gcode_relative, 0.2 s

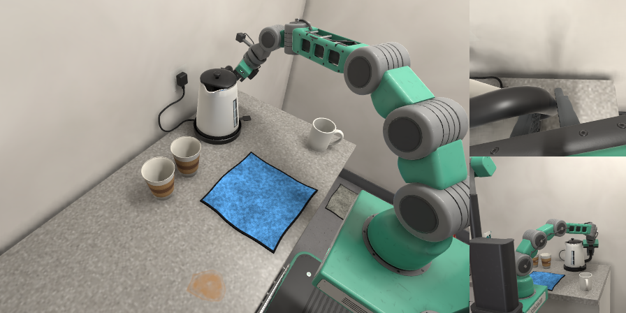R 761 -235 112, 55 14 -82, 26 -97 0, 25. Camera 233 492 702, 36 -57 -74, -81 -59 5

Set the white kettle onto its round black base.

G91 G1 X0.8 Y0.2 Z-2.9 A-1.7 B-0.5 C0.0 S41.8
